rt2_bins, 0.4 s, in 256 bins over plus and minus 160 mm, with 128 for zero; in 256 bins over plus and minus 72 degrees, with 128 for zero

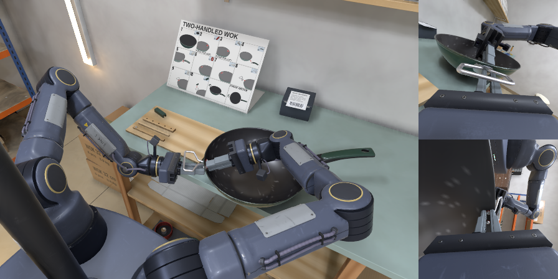R 435 -44 83, -52 78 -35, -29 22 93, 8. L 416 -19 67, 43 -90 -1, -87 -41 26, 7. Base. Camera -97 -351 746, 64 38 -67, 51 -86 0

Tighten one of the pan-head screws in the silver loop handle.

0 128 128 128 128 128 129 242 128 128 128 128 128 128 244 128 128 128
